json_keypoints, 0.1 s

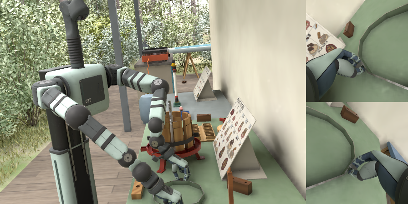R 636 -156 15, -4 10 -99, 92 40 0, 8, tips 14 27 105, 23 47 106, 8 47 105, -8 34 51. L 542 57 13, 5 -9 -99, -91 -41 0, 8, tips 13 -29 105, 21 -49 105, 2 -50 105, -9 -34 51. Base. Camera 1213 -999 686, -58 78 -24, 81 57 -10
{"right": {"points": [640.4, -168.4, 134.2, 622.8, -161.5, 14.9, 648.4, -150.4, 15.0], "thumb": [14.3, 26.7, 104.5], "index": [23.0, 47.1, 105.8], "middle": [8.4, 47.5, 104.9], "ring": [-8.1, 33.9, 50.8]}, "left": {"points": [535.8, 68.0, 132.7, 528.8, 50.9, 13.3, 554.3, 62.4, 13.5], "thumb": [12.8, -28.9, 104.5], "index": [21.1, -49.3, 105.3], "middle": [2.1, -49.8, 104.9], "ring": [-8.6, -33.9, 50.6]}, "base": [0.0, 0.0, 0.000]}

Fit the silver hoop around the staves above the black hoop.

{"right": {"points": [639.3, -167.5, 142.9, 625.3, -158.8, 23.6, 643.7, -151.0, 23.7], "thumb": [16.6, 55.3, 91.3], "index": [17.0, 31.8, 98.6], "middle": [4.5, 34.4, 97.9], "ring": [-8.1, 33.9, 48.8]}, "left": {"points": [537.3, 67.4, 141.8, 533.6, 52.0, 22.4, 551.9, 60.1, 22.5], "thumb": [16.8, -58.1, 90.5], "index": [17.7, -34.9, 99.4], "middle": [3.8, -36.2, 98.2], "ring": [-8.6, -33.9, 48.9]}}
